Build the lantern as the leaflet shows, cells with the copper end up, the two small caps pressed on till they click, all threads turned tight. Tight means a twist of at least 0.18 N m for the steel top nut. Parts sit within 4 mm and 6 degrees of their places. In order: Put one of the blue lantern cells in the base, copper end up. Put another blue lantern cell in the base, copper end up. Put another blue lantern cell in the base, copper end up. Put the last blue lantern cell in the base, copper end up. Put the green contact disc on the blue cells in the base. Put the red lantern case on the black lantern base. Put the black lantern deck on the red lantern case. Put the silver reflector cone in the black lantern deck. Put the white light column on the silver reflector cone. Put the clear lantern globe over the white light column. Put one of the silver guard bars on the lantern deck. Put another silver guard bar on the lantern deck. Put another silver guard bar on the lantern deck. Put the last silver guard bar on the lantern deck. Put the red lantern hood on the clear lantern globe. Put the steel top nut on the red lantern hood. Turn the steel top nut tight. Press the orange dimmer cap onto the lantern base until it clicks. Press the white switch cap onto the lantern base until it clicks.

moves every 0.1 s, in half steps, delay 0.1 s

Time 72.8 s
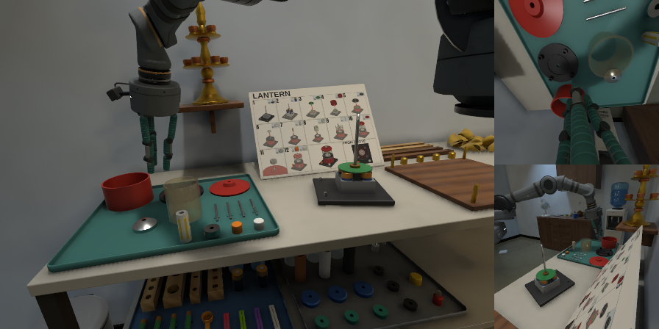C517 R435540396479596519563528428028e494462342

R433506505507480500500
R459504504506488501500
R481500504
hold
hold
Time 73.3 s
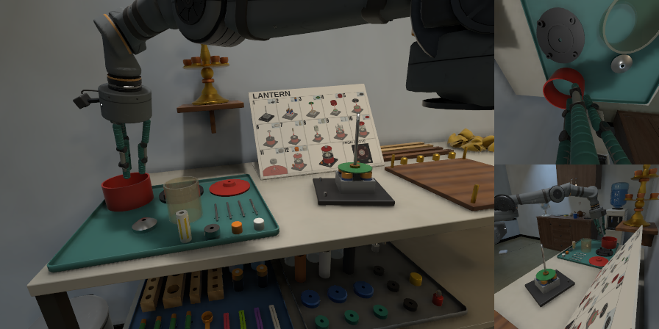C517 R425541396478595521570531436028e489471347

hold
hold
hold
R500512503
R501524504
R501532504
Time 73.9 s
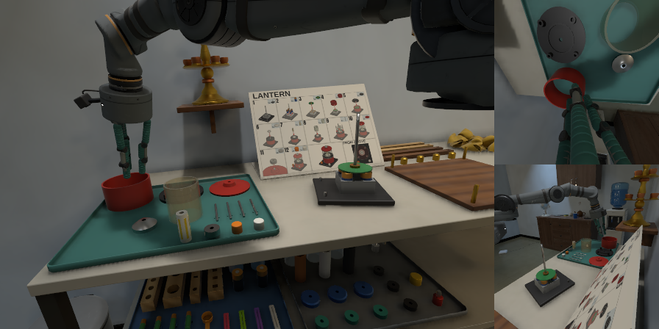C517 R425543397477595521570531436028e489472347

R500534503
R501536502
R501534502e496526498
R499530498
R497524500
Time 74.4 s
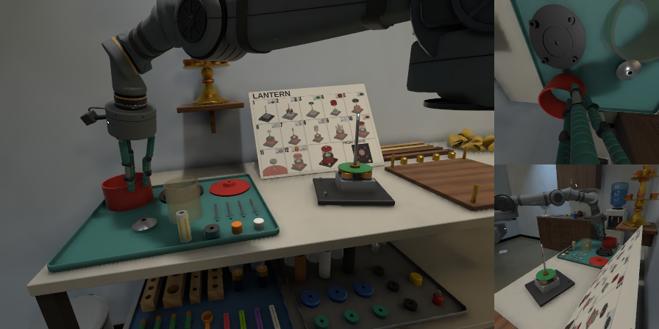C517 R425553397477595521570531436028e489478347

R500514500
hold
hold
hold
R500500500500500500478
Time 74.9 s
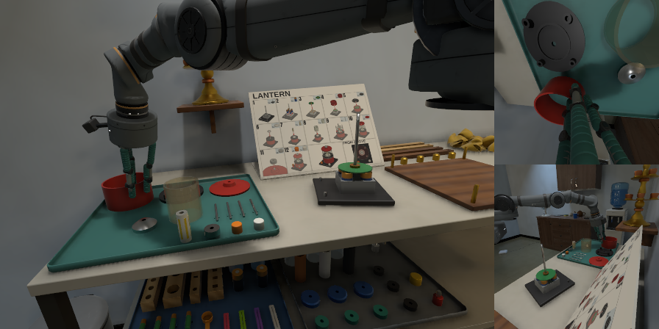C517 R425555397477595521570531436028e489479346

hold
hold
hold
hold
hold
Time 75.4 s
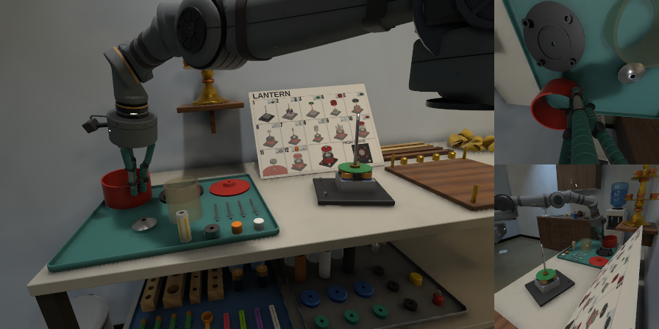C517 R425555397477595521570531436008e489479346

hold
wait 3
R498490501
R498480501
R500474500
R500476500
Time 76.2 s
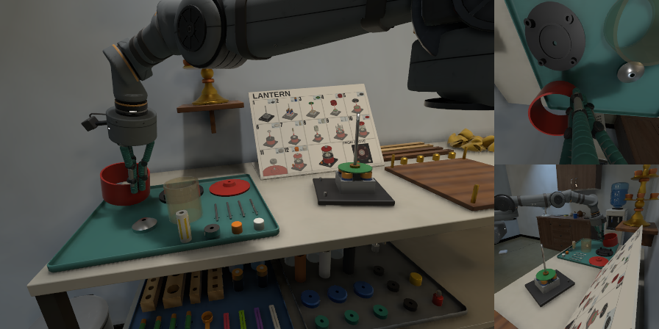C517 R425552397477595521570531436008e489477347

R500486500
hold
hold
R500486500
R502470499
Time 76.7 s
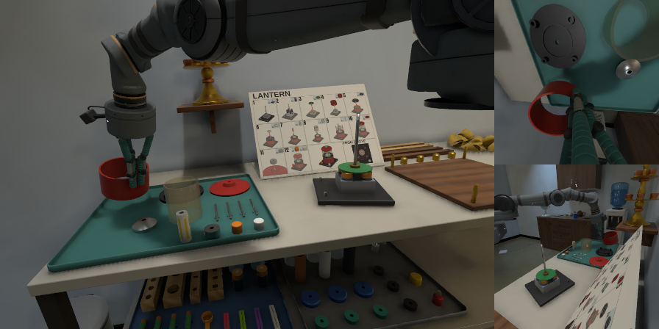C517 R425550397477595521570531436008e489476347

R507446500
R519428499
R542424497498500497500
R568436496497500495500
R590458496495500493500
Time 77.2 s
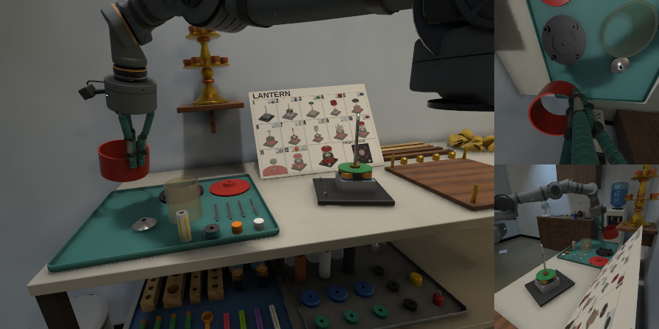C517 R431533397478596520570530435008e494460344

R605478493494500492500
R610492494494500492500
R611500495494500492500
R610500494493500490500e550464487
R610500494493500490500e548474488
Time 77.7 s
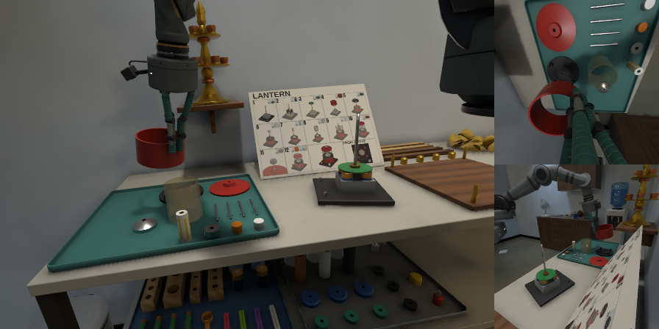C517 R459529396483597516572523435008e508445338

R610500494493500490500e547472494
R611500495493500490500
R611500495493502490500
R610500494494502492500
R610500494494500492500
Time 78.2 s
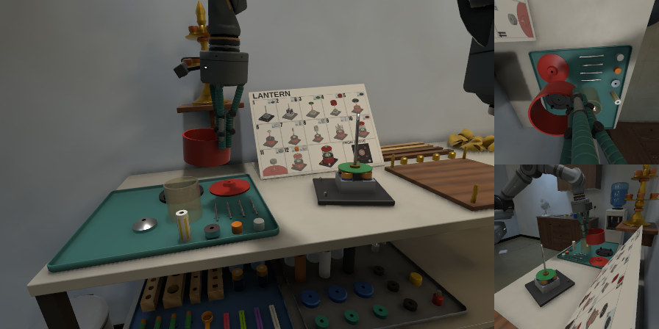C517 R488529395490599510573514433008e522437336

R611500495493500490500
R611500495493500490500
R610502497493500490500
R604514496494500492500
R595534497495500493500
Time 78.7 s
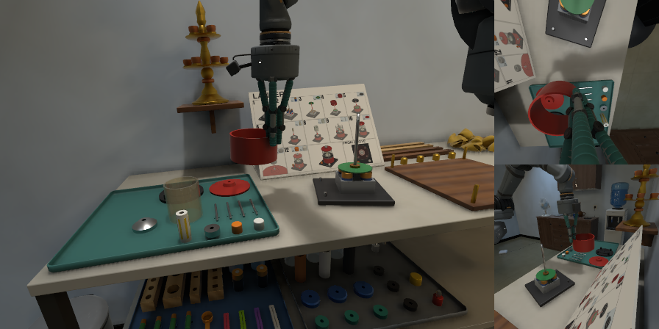C517 R521529393498600505574505433008e534432336

R574560497495500493500
R548580498
R523586498
R509578499
R502556499
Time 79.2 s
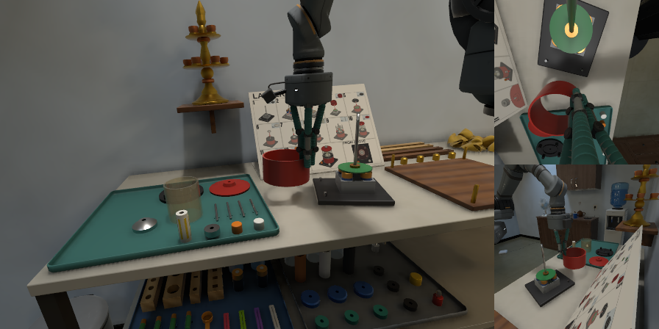C517 R532547393500600502574501433008e538440343

R498534501
R498520501502500499500e500522500
R500514500
hold
hold
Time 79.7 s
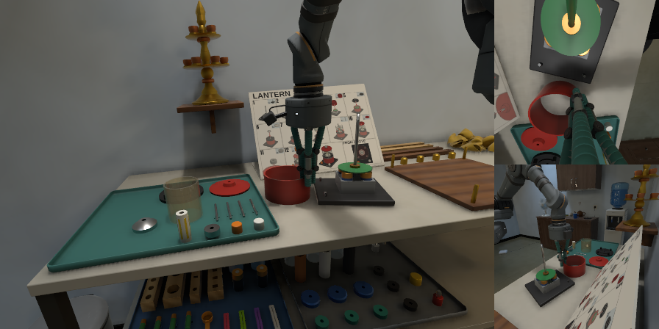C517 R532555393501600503574501433008e538444344

hold
R500502500500500500520
hold
hold
hold
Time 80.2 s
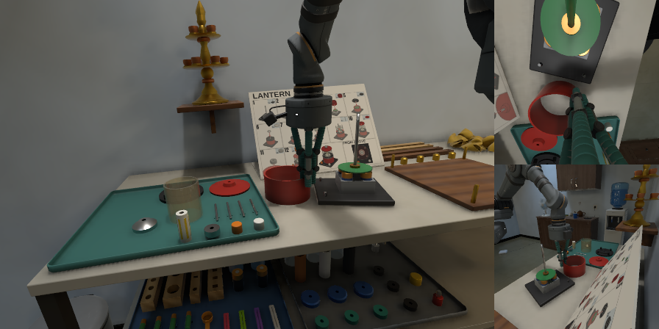C517 R532555393501600503574501433015e538444344

hold
R500500500
hold
hold
R500490500
R500478500
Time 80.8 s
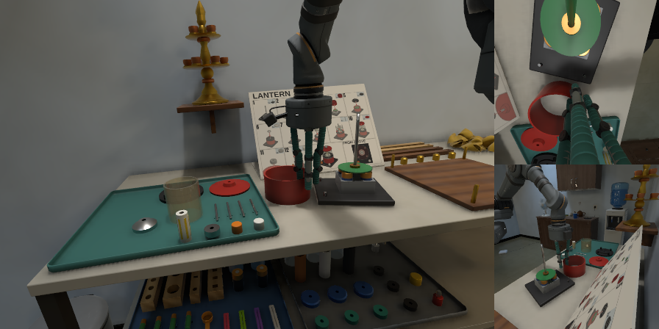C517 R532555393501600503574501433028e538444344

R498462501
R495452503500500500540
R486458512498500501540
R474472523496500501540
R462488536496500501540
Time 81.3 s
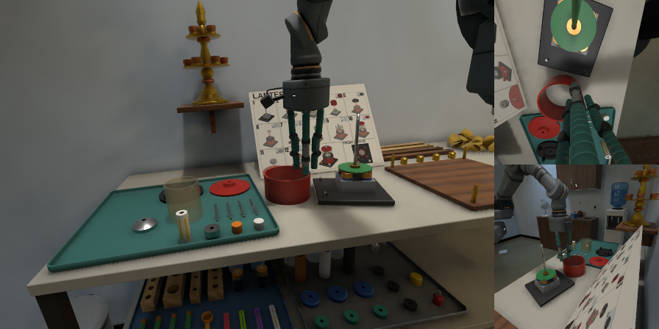C517 R529544395501600502574501433041e536440344

R455498544497500502540
R464506535498500501540
R476510522498500501540
R488516511501500502540
R495520503501500502540
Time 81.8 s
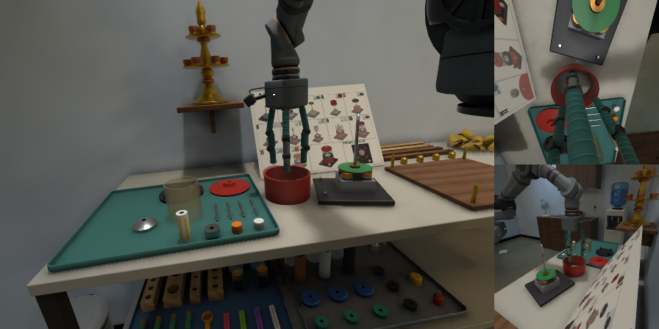C517 R521547403500600500574500433090e532445351

R500512500501500502540
R500504500500500500534
R500500500
hold
hold
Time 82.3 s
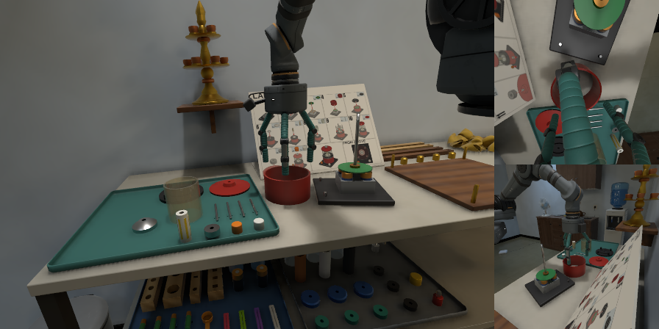C517 R521548403500600500574500433128e532446352

R500508500
R500516500
R500522500
R500522500
R500520500
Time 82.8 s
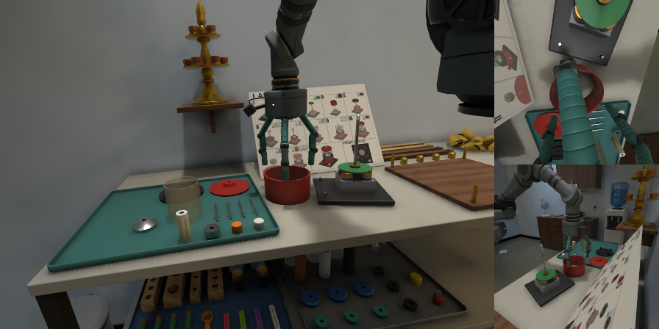C517 R521552403500600499574500433128e532448353

R500514500
R498508501
hold
R500500500
R500498500503500500483
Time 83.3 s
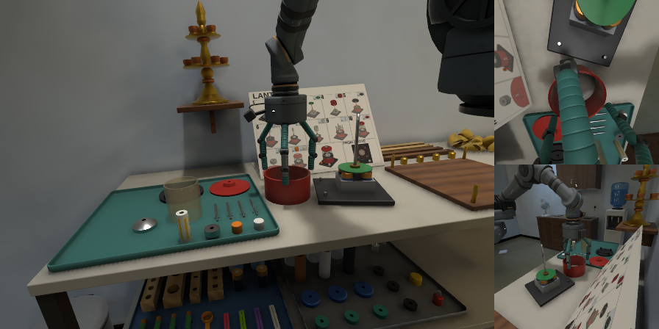C517 R521554403500600500574500433128e532449353

hold
R500500500500500500500
hold
hold
hold
